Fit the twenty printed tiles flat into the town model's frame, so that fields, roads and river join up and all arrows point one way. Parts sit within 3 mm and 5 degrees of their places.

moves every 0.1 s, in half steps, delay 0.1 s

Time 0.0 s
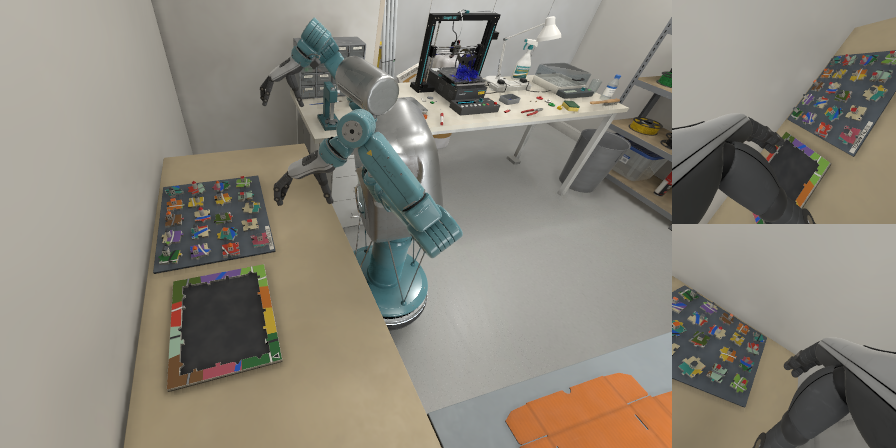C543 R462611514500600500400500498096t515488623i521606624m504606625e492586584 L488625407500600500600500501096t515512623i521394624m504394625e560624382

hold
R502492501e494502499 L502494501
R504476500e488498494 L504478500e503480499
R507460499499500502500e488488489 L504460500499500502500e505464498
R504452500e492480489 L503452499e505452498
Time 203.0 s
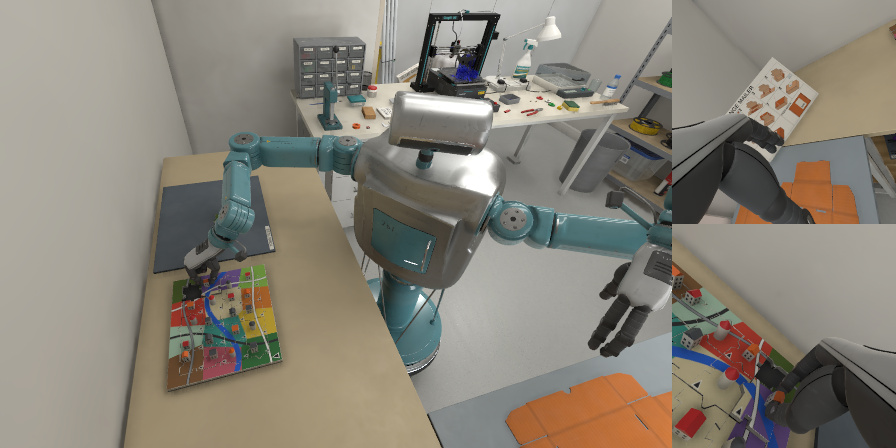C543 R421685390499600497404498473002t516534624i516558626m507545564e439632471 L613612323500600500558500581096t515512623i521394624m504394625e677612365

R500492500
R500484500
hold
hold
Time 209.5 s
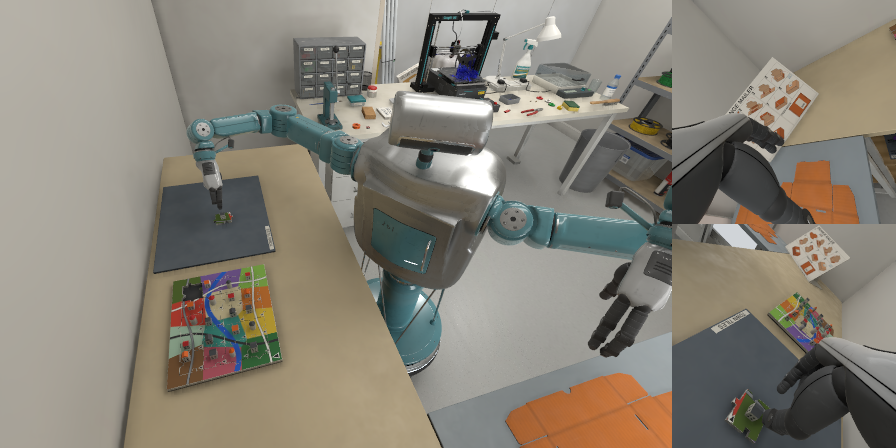C543 R414674459500600500531500405013t515527624i515567625m506543574e461631522 L613612323500600500558500581096t515512623i521394624m504394625e677612365

R499552502
R500542500
R500530500
R500520500
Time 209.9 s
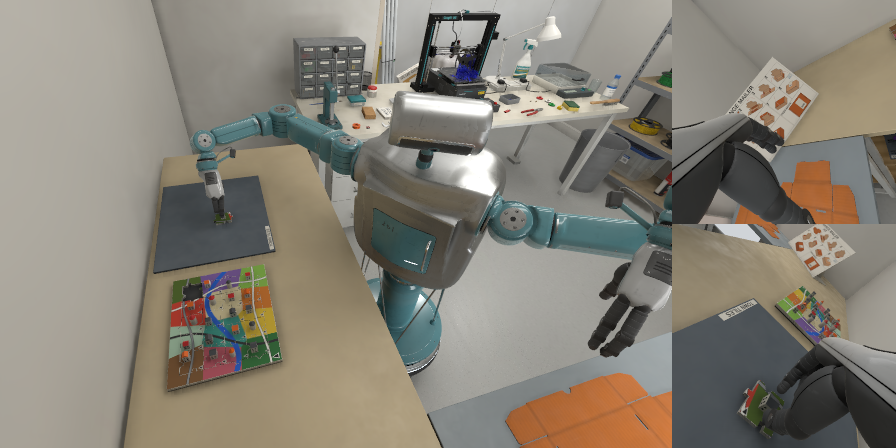C543 R414683460500600500531500405013t515527624i515567625m506543574e461631522 L613612323500600500558500581096t515512623i521394624m504394625e677612365

R500510500
hold
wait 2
Rt500505500i500496500
hold
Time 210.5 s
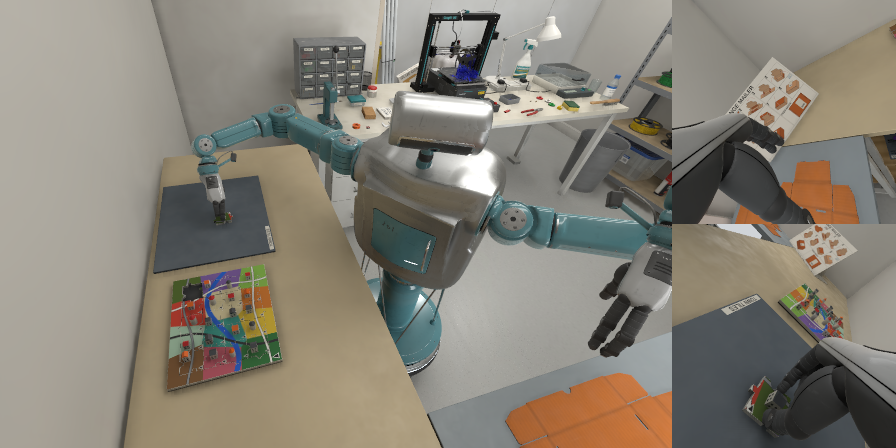C543 R414686460500600500531500405013t515527624i515567625m506543574e461631522 L613612323500600500558500581096t515512623i521394624m504394625e677612365

Ri501495500
Rt500504500i501495500
Rt500504500i501495500
Rt500504500i500495500
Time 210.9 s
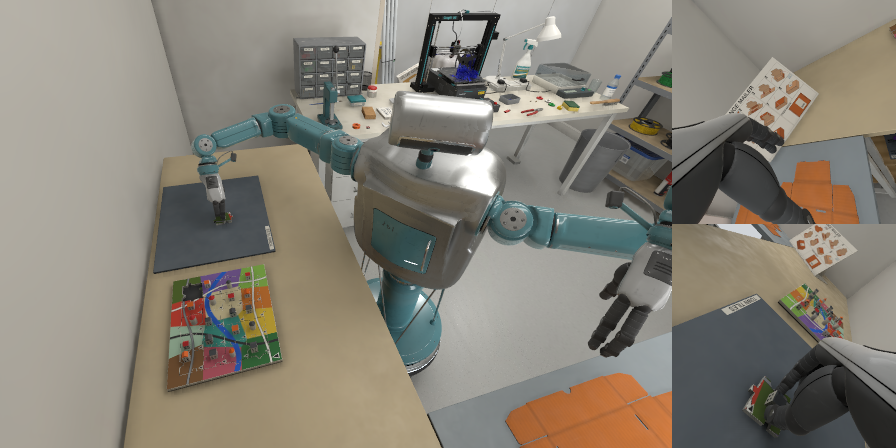C543 R414686460500600500531500405004t515533624i516561626m506543574e461631522 L613612323500600500558500581096t515512623i521394624m504394625e677612365

Rt500502499i500497499
Rt500506498i500494498m500500498
R500488500m501500497
R500462500t500508498i501493498
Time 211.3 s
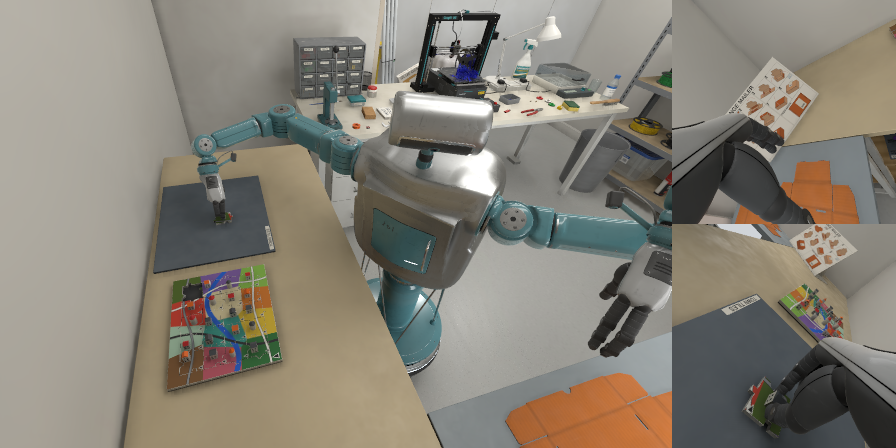C543 R414686460500600500531500405003t515534624i516560626m506543573e461631522 L613612323500600500558500581096t515512623i521394624m504394625e677612365

R500444496500504500500t501507498m500500497e500502500
R500438487500512500500m500500497e500502500
R500446464498528499500m500500497e498500499
R498462438498544499500e496496495
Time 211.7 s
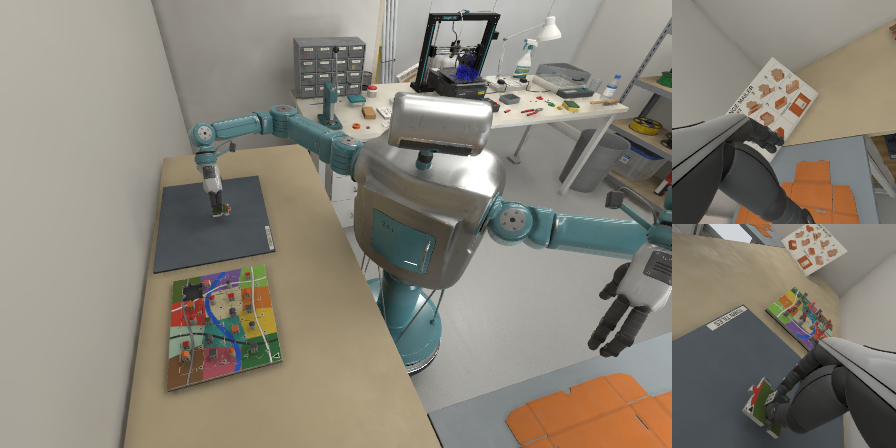C543 R414673456500600500521500402003t515534624i516560626m507543569e461631522 L613612323500600500558500581096t515512623i521394624m504394625e677612365

R498480416500556500500m500500497e491496491
R498492402500564500500e482496482
R498496394500568500500
R498498385497570501500m500501498
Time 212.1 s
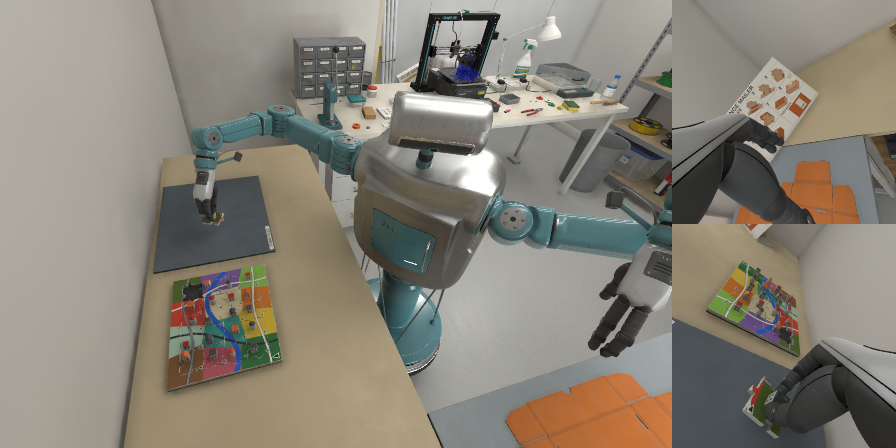C543 R414670436500600501477501403003t515534624i516560626m507544566e457630518 L614612323500600500558500581096t515512623i521394624m504394625e677611365

R497500377497570501500
R498500376497570501500
R497500377499570502500
R496502377499568502500
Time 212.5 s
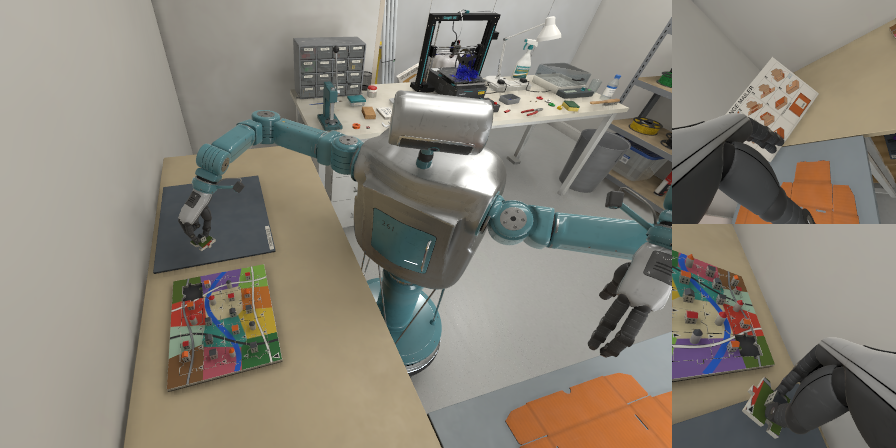C543 R413670414500600500437500422003t515534624i516560626m507545564e448629506 L613612323500600500558500581096t515512623i521394624m504394625e677612365

R496508381499566502500
R497516391499564502500e473496358
R498528416499554502500
R498542447501538503500
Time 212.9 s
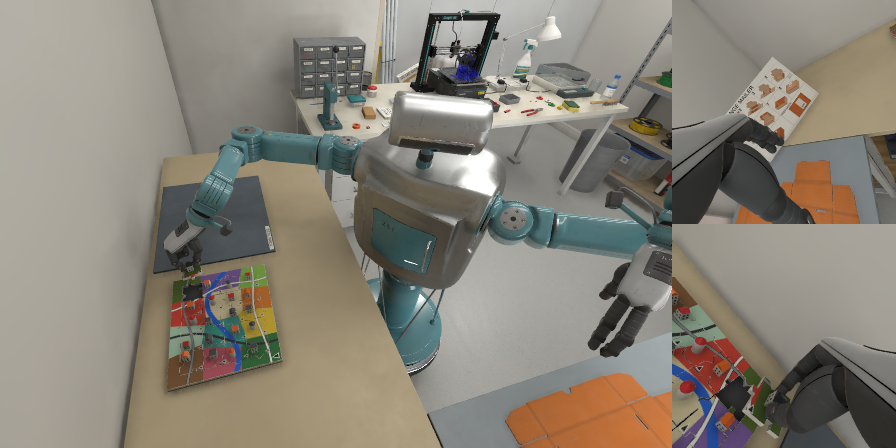C543 R412672389500600499409500459003t515534624i516560626m507545564e439629477 L613612323500600500558500581096t515512623i521394624m504394625e677612365

R499552475502520501500
R500548491500508500500
R501534498
R499516502
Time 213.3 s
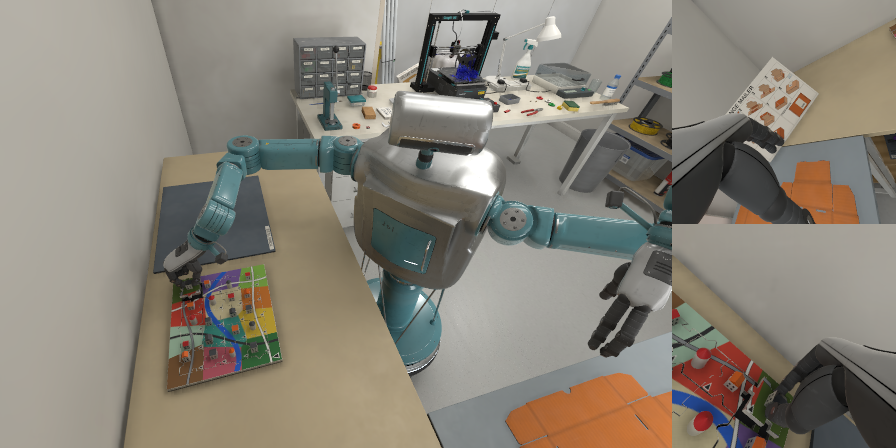C543 R412682384499600500404499472003t515534624i516560626m507545564e439632465 L613612323500600500558500581096t515512623i521394624m504394625e677612365

R499504502
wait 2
R500502500
R503502499499498502500
R503504499
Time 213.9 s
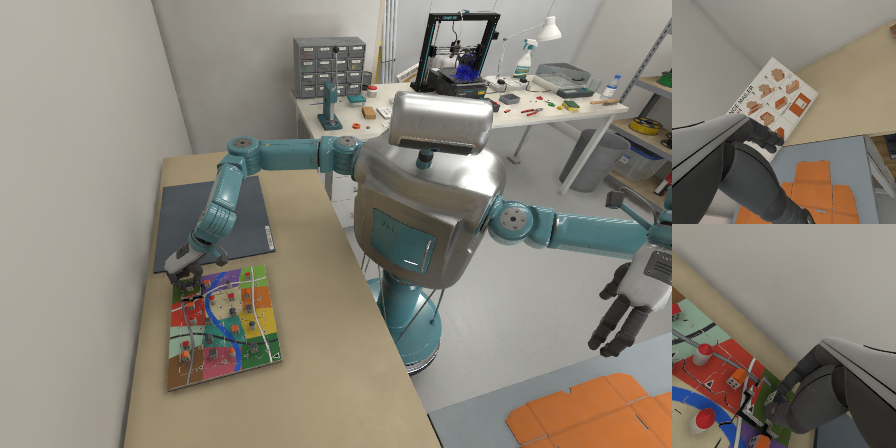C543 R412683385499600500404499472003t515534624i516560626m507545564e439633466 L613612323500600500558500581096t515512623i521394624m504394625e677612365

R503508499
R501512498
R501512498
R500510500499498502500
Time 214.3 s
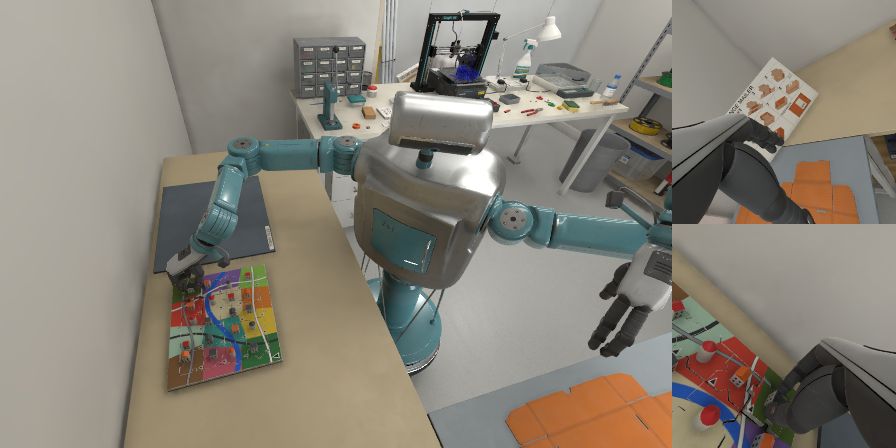C543 R412685384499600499404498471003t515534624i516560626m507545564e439634466 L613612323500600500558500581096t515512623i521394624m504394625e677612365

R499510502
R499508502
hold
hold
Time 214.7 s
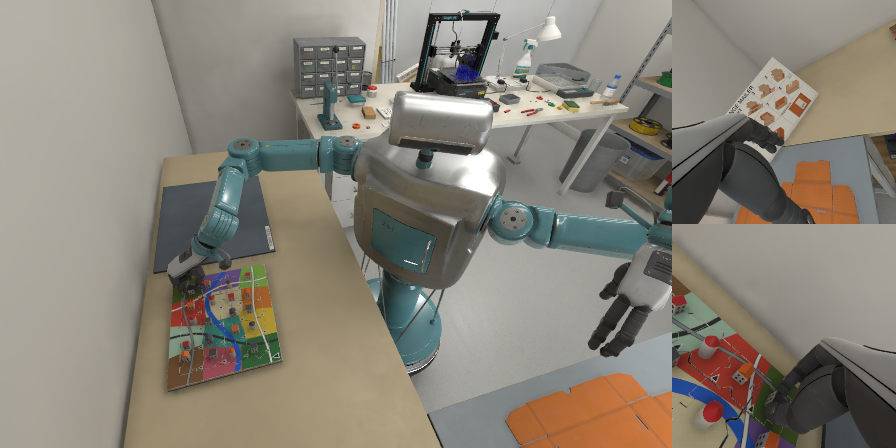C543 R412686384498600499404497470003t515534624i516560626m507545564e439634466 L613612323500600500558500581096t515512623i521394624m504394625e677612365

R502500501t500503499i501496499
R502500501501502498500t500501500i500499500
Rt500499500i500501500
R500502500t500498500i500501500
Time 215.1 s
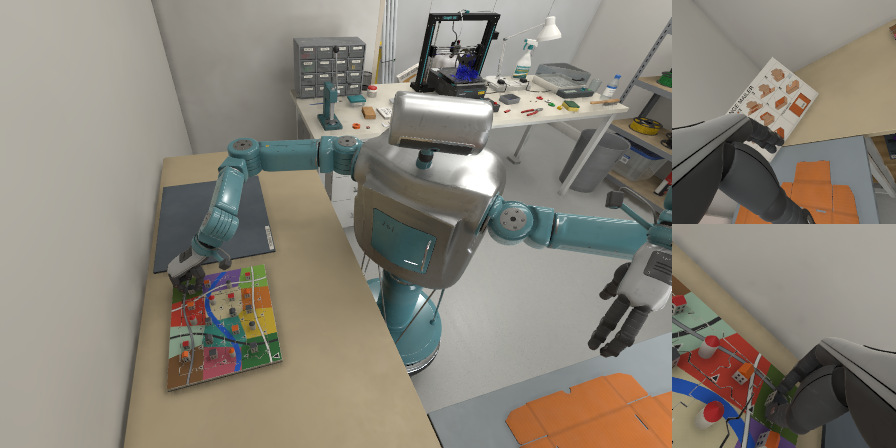C543 R412686384498600499404498471004t515533624i516561626m507545564e439634466 L613612323500600500558500581096t515512623i521394624m504394625e677612365

Rt500498500i499502500
R500496500t500497500i499503500
R502474501500498500500t500496500i499505499m500499503
R506446501500496500500m500499505
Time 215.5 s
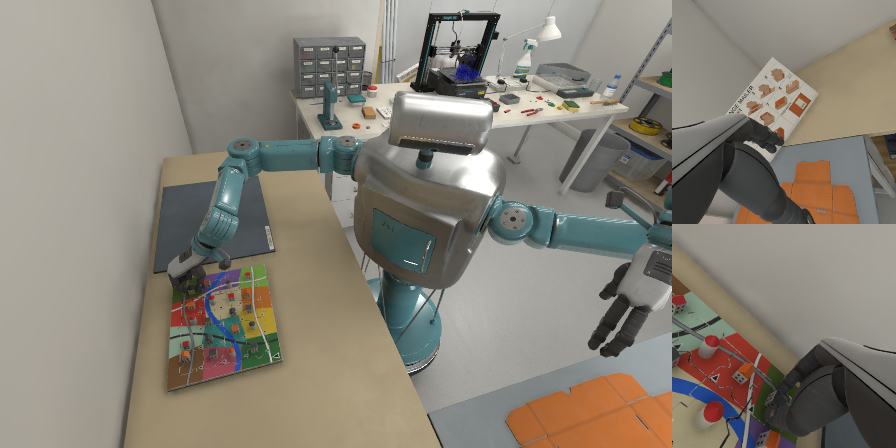C543 R413686385499600499404498471008t515531624i515563626m507545565e439634466 L613612323500600500558500581096t515512623i521394624m504394625e677612365

R521418504500492500500i500502500e499466511
R535398507500488500500t500499500e500458513
R554394512501484498500t500499500m500500502e501460516
R569398515501480498500e503460513
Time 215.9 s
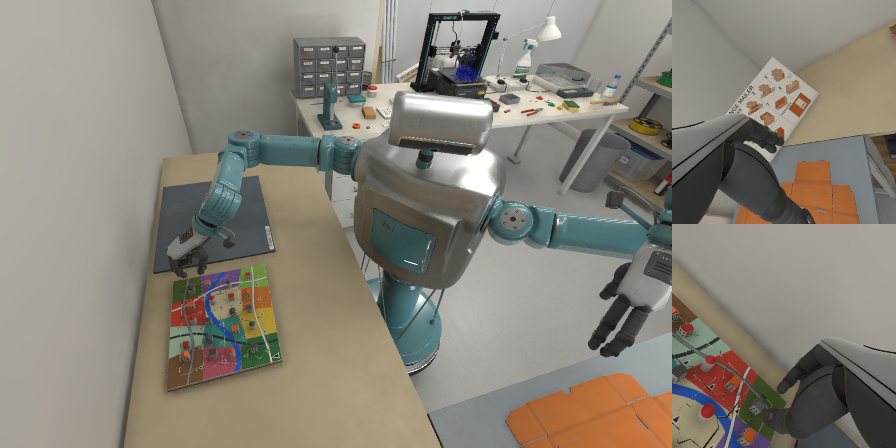C543 R418667386498600499407498465012t515528624i515567626m507543569e439628468 L613612323500600500558500581096t515512623i521394624m504394625e677612365

R573416515501478498500m500500502
R567434514501478498500m499500502
R553454511503482499500m499500502
R539468507503488499500m500500502
